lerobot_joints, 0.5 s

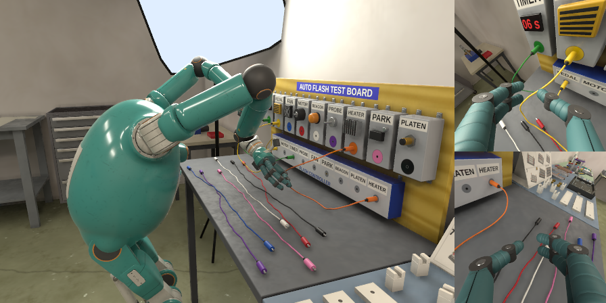R joints 138 59 -125 131 -104 102 51, 439 -323 102, 30 -77 -56, -81 -52 28, 20, tips 0 -19 145, 12 18 146, -12 19 146. L joints 147 48 -112 109 -99 104 19, 536 202 229, 49 69 -54, 61 -71 -35, 20, tips 0 19 146, 12 -18 147, -12 -18 147. Torso joints 422. Base. Camera -30 -1179 462, 30 92 -25, 95 -31 -2
{"right_j1.pos": 138.3, "right_j2.pos": 59.1, "right_j3.pos": -125.3, "right_j4.pos": 130.6, "right_j5.pos": -103.8, "right_j6.pos": 101.6, "right_j7.pos": 51.1, "right_grip.pos": 16, "right_thumb_x.pos": 0.0, "right_thumb_y.pos": -19.0, "right_thumb_z.pos": 144.9, "right_index_x.pos": 11.5, "right_index_y.pos": 18.0, "right_index_z.pos": 146.4, "right_middle_x.pos": -11.5, "right_middle_y.pos": 19.1, "right_middle_z.pos": 146.3, "left_j1.pos": 146.9, "left_j2.pos": 48.5, "left_j3.pos": -111.7, "left_j4.pos": 109.5, "left_j5.pos": -99.5, "left_j6.pos": 103.9, "left_j7.pos": 19.2, "left_grip.pos": 16, "left_thumb_x.pos": 0.0, "left_thumb_y.pos": 19.3, "left_thumb_z.pos": 145.6, "left_index_x.pos": 11.5, "left_index_y.pos": -18.0, "left_index_z.pos": 146.7, "left_middle_x.pos": -11.5, "left_middle_y.pos": -18.4, "left_middle_z.pos": 146.7, "t1.pos": 421.6, "forward.pos": 0.0, "left.pos": 0.0, "turn_left.pos": 0.0}

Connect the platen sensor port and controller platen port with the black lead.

{"right_j1.pos": 133.2, "right_j2.pos": 69.8, "right_j3.pos": -131.8, "right_j4.pos": 125.0, "right_j5.pos": -105.7, "right_j6.pos": 102.3, "right_j7.pos": 49.0, "right_grip.pos": 16, "right_thumb_x.pos": 0.0, "right_thumb_y.pos": -18.5, "right_thumb_z.pos": 144.9, "right_index_x.pos": 11.5, "right_index_y.pos": 18.4, "right_index_z.pos": 146.5, "right_middle_x.pos": -11.5, "right_middle_y.pos": 19.1, "right_middle_z.pos": 146.1, "left_j1.pos": 144.3, "left_j2.pos": 40.5, "left_j3.pos": -121.9, "left_j4.pos": 113.9, "left_j5.pos": -85.6, "left_j6.pos": 102.1, "left_j7.pos": 45.8, "left_grip.pos": 16, "left_thumb_x.pos": 0.0, "left_thumb_y.pos": 18.9, "left_thumb_z.pos": 145.7, "left_index_x.pos": 11.5, "left_index_y.pos": -18.3, "left_index_z.pos": 146.8, "left_middle_x.pos": -11.5, "left_middle_y.pos": -19.0, "left_middle_z.pos": 146.0, "t1.pos": 422.0, "forward.pos": 0.0, "left.pos": 0.0, "turn_left.pos": 0.0}
